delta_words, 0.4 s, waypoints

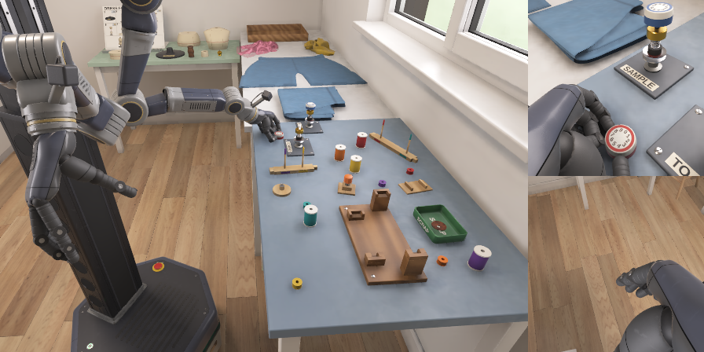R -238 336 373, 56 83 -3, -51 32 -80, 96, tips 15 -12 123, 21 106 124, 4 106 125, -13 107 122, -28 104 102. L 45 593 1092, 49 86 -16, -31 0 -95, 17, tips 17 -24 106, 17 -68 108, 7 -43 74, -10 -40 66, -21 -39 60. Base. Camera 591, -1 57 82, 100 1 0

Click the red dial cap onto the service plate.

R right 0 tipaway 0 L right 0 close 15t500498500i501504498m500500496r500500497l501500497 B501500500
